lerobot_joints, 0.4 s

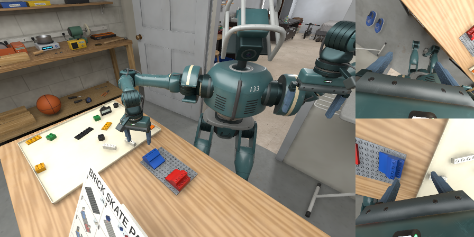R joints 77 89 -67 124 -84 99 32, 327 -385 86, 0 0 -100, 6 -100 0, 82. L joints -18 135 62 111 -37 100 -122, 296 192 321, 0 0 -100, 0 -100 0, 110. Torso joints 267. Base. Camera 825 -71 626, -77 -21 -60, -26 97 0
{"right_j1.pos": 77.4, "right_j2.pos": 89.4, "right_j3.pos": -66.7, "right_j4.pos": 124.1, "right_j5.pos": -84.2, "right_j6.pos": 98.7, "right_j7.pos": 31.7, "right_grip.pos": 74, "left_j1.pos": -18.5, "left_j2.pos": 135.3, "left_j3.pos": 62.4, "left_j4.pos": 110.7, "left_j5.pos": -36.7, "left_j6.pos": 100.3, "left_j7.pos": -121.6, "left_grip.pos": 100, "t1.pos": 267.4, "forward.pos": 0.0, "left.pos": 0.0, "turn_left.pos": 0.0}

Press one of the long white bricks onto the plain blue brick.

{"right_j1.pos": 77.5, "right_j2.pos": 102.8, "right_j3.pos": -72.8, "right_j4.pos": 121.0, "right_j5.pos": -85.0, "right_j6.pos": 93.4, "right_j7.pos": 36.0, "right_grip.pos": 74, "left_j1.pos": -18.5, "left_j2.pos": 135.2, "left_j3.pos": 62.4, "left_j4.pos": 110.8, "left_j5.pos": -36.8, "left_j6.pos": 100.2, "left_j7.pos": -121.5, "left_grip.pos": 100, "t1.pos": 267.3, "forward.pos": 0.1, "left.pos": 0.1, "turn_left.pos": 0.0}
